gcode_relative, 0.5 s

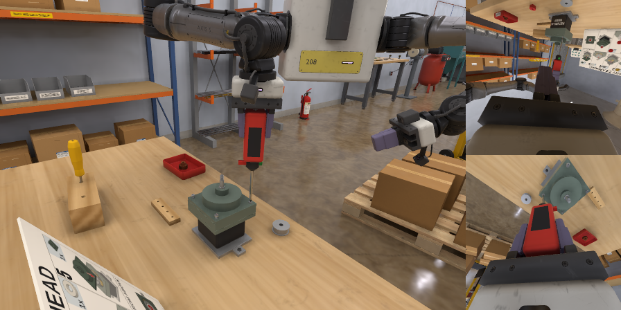R 533 -282 286, -1 0 -100, -1 -100 0, 42. L 443 30 231, -4 -91 -42, 100 -4 0, 0. Base. Camera 1073 -327 467, -91 0 -41, -1 100 2

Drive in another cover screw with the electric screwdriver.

T1 G91 G1 X-0.2 Y-0.2 Z10.2 A0.2 B0.0 C1.2 S31.8
T2 G91 G1 X0.0 Y0.0 Z0.0 A0.0 B0.0 C0.0 S0.2
